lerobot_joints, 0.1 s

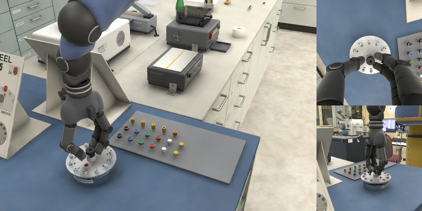R joints 99 -2 -133 69 -51 22 -78, 880 93 84, -1 0 -100, -43 -90 1, 22, tips 0 -23 176, 15 22 178, -15 21 178. Torso joints 869. Base. Camera 490 667 659, 27 -79 -55, -95 -32 0
{"j1.pos": 98.6, "j2.pos": -2.4, "j3.pos": -133.2, "j4.pos": 69.1, "j5.pos": -51.1, "j6.pos": 22.4, "j7.pos": -78.2, "grip.pos": 14, "thumb_x.pos": 0.0, "thumb_y.pos": -23.0, "thumb_z.pos": 176.5, "index_x.pos": 15.2, "index_y.pos": 22.0, "index_z.pos": 178.4, "middle_x.pos": -15.2, "middle_y.pos": 21.0, "middle_z.pos": 177.5, "t1.pos": 868.8, "forward.pos": 0.0, "left.pos": 0.0, "turn_left.pos": 0.0}

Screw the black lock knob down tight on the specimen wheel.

{"j1.pos": 101.5, "j2.pos": -4.7, "j3.pos": -139.6, "j4.pos": 70.8, "j5.pos": -43.9, "j6.pos": 25.9, "j7.pos": -99.3, "grip.pos": 15, "thumb_x.pos": 0.0, "thumb_y.pos": -22.2, "thumb_z.pos": 176.4, "index_x.pos": 15.2, "index_y.pos": 21.4, "index_z.pos": 177.9, "middle_x.pos": -15.2, "middle_y.pos": 21.5, "middle_z.pos": 178.0, "t1.pos": 868.7, "forward.pos": 0.0, "left.pos": 0.0, "turn_left.pos": 0.0}
